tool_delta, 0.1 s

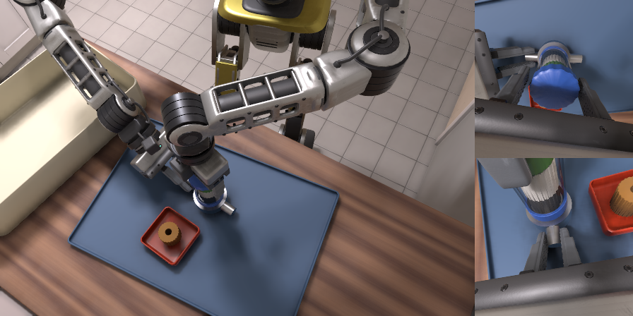R -136 745 304, 62 65 -45, -59 0 -81, 20. L -91 647 272, 1 100 -1, 69 -1 -72, 71. Base. Camera 1590, -4 90 43, 100 4 0

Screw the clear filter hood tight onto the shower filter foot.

R500500500500500500480 L500500500500499443500 B500500500
